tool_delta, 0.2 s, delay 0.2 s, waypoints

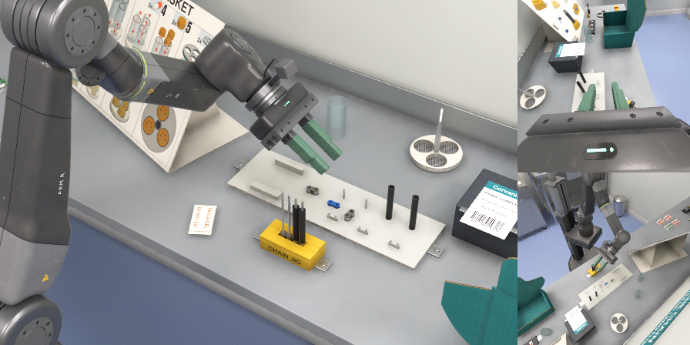R 79 893 1038, 69 56 -46, -55 0 -83, 30. Camera 1062, -2 66 75, 100 3 0

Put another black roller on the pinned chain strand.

R483428550498500502500
